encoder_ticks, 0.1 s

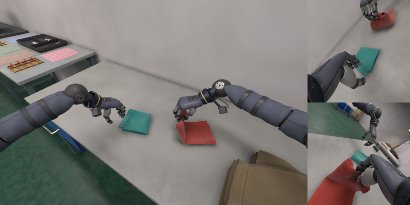R joints 71 44 -78 82 121 -60 -66, 556 -128 905, 1 21 -98, 1 98 21, 6, tips 15 34 125, 22 55 126, 4 54 127, -13 48 122, -28 49 109. L joints 62 52 -65 102 76 -58 -3, 556 178 907, 0 -1 -100, -67 74 -1, 42, tips 15 -18 124, 21 -75 126, 4 -75 126, -13 -76 122, -27 -78 109. Torso joints 669. Base. Head 0 42. Camera 134 0 1388, 74 0 -67, 0 -100 0
2860,2550,1162,2979,3422,1361,1300,6,15,34,125,22,55,126,4,54,127,-13,48,122,-28,49,109,2759,2640,1305,3208,2915,1386,2014,42,15,-18,124,21,-75,126,4,-75,126,-13,-76,122,-27,-78,109,669,0,0,2048,2048,2525

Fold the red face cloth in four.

2839,2572,1193,2967,3461,1338,1251,0,17,53,118,21,43,122,5,46,123,-13,47,122,-28,49,109,2759,2640,1305,3208,2915,1386,2014,42,15,-18,124,21,-75,126,4,-75,126,-13,-75,122,-27,-78,109,669,0,0,2048,2047,2525
